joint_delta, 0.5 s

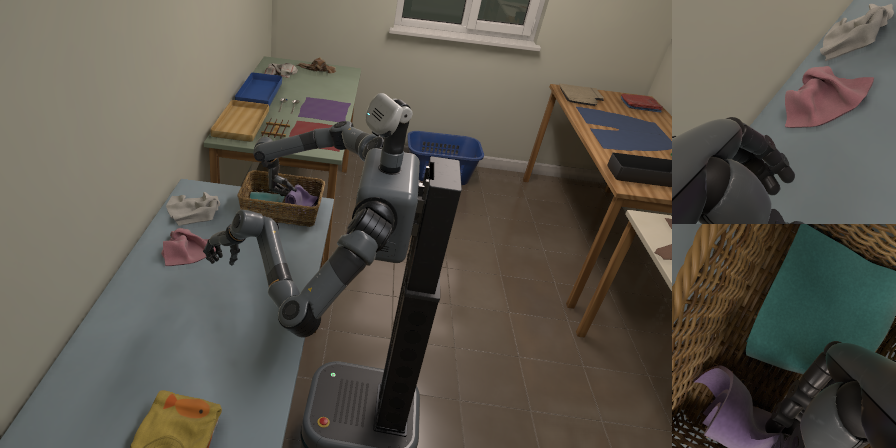R joints 46 68 -64 66 93 -94 11, 439 -489 886, -89 9 -45, 45 -5 -89, 2, tips 9 30 124, 23 44 123, 6 52 126, -13 48 121. L joints 28 45 -45 123 28 -75 44, 532 85 963, -1 -1 -100, -94 35 1, 35, tips 17 -21 123, 26 -73 124, 6 -73 124, -15 -73 121. Torso joints 712. Base. Camera 62 1423 2098, 7 -82 -57, -98 -15 9

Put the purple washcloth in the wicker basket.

R471514522527483604540498t512537485i500488494m500486493r500500500 L500500500500500500500499t500500500i500500500m500500500r500500500 B500500500
